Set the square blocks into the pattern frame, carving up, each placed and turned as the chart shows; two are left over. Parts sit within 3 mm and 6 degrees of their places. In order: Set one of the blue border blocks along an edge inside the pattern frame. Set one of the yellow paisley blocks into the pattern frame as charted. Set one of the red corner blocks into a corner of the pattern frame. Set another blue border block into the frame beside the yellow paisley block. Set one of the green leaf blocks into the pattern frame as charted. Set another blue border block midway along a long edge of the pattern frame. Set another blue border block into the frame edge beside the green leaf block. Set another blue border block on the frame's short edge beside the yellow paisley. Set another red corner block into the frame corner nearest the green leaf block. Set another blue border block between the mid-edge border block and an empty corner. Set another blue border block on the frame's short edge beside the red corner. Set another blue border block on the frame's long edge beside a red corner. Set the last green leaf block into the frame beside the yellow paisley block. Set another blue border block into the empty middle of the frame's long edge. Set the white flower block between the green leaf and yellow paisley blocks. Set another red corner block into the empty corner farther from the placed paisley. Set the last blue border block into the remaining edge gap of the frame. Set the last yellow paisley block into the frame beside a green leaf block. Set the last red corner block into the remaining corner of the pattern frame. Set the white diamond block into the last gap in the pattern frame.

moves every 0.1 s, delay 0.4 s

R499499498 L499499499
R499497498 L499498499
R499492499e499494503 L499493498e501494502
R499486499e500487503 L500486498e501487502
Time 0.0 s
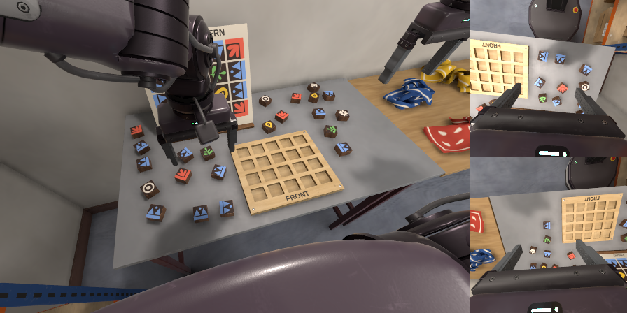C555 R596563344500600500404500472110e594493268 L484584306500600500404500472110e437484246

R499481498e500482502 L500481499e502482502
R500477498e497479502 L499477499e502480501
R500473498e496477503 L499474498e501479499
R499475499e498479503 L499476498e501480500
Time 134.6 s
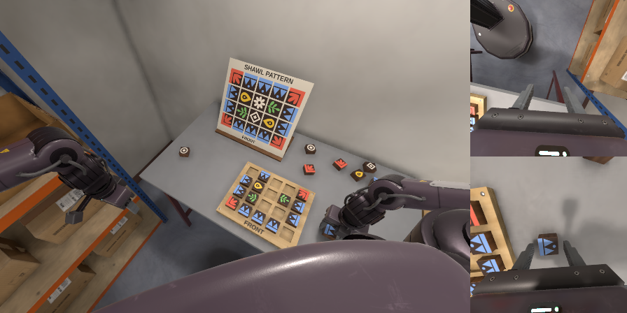C555 R584677290500600500584500446060e627552260 L415648302500600500406500535060e376555245

hold
R500498500
R500490500
R499481500
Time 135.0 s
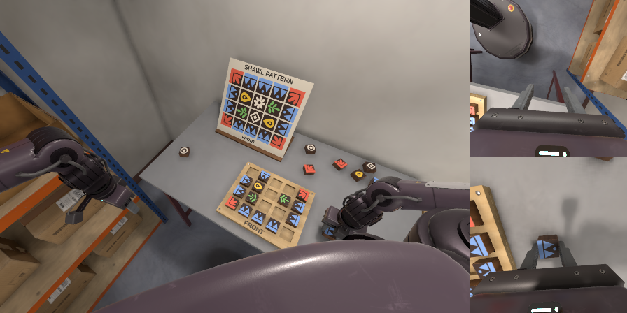C555 R584678290500600500584500446039e627552261 L415648302500600500406500535060e376555245

R495476503500504500500
R489475510500511500500
R480480521500521500500
R471488532500529500500
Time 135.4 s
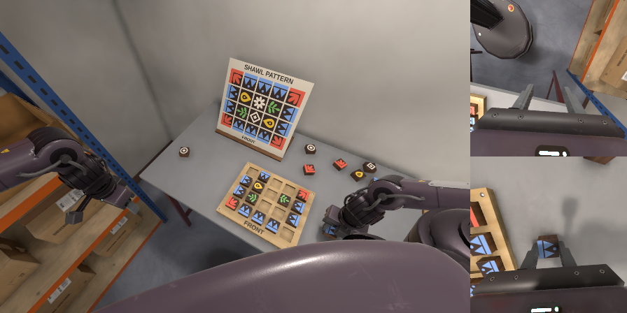C555 R584673290500600500584500446039e627551257 L415648302500600500406500535060e376555245

R464494540500537500500
R460498545500542500500
R458499546500544500500
R459499545501544499500e466510557
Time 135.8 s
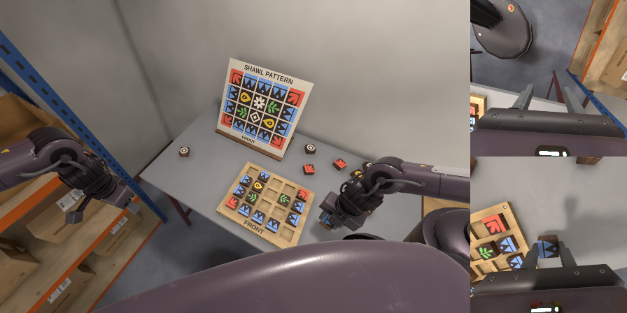C554 R577666297500600500569500428039e627551259 L415648302500600500406500535060e376555246

R461500542501542499500
R464501539501538500500
R470504531500532501500
R478506524500525500500
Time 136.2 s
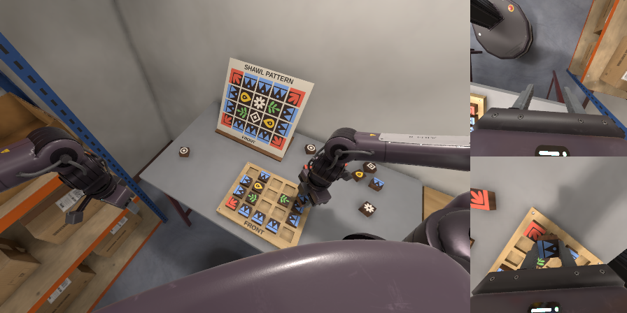C555 R558665319500600500505500400039e615558289 L415648302500600500406500535060e376555245

R486505516501516500500
R491504509501510500500
hold
R500500500
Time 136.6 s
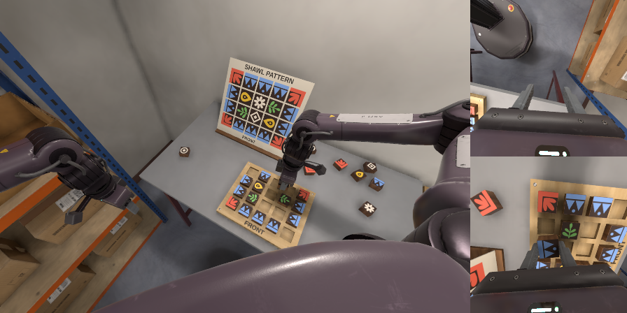C555 R546666333500600500461500408039e605561301 L416648302500600500406500535060e376555244

hold
hold
hold
hold
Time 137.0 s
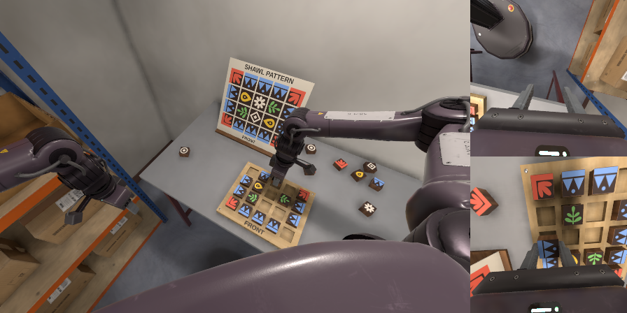C555 R543668337500600500450500414039e599564305 L416648302500600500406500535060e376555244

hold
R501499499
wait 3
R500506501507500502500
R500512501512500504500
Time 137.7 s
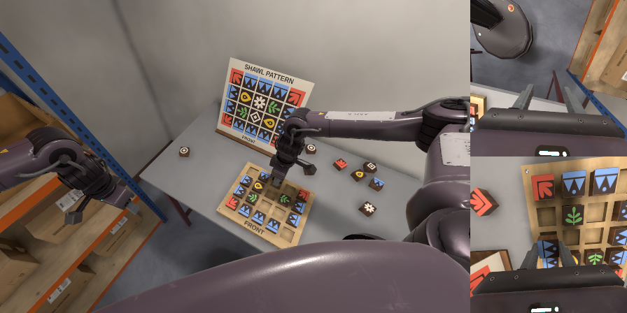C555 R543668337500600500450500413039e600564305 L416648302500600500406500535060e376555244

R502512497509501503500
R502509494503501501500
R501508496496500499500
R500508500491500498510e483502514
R500505501491500497503
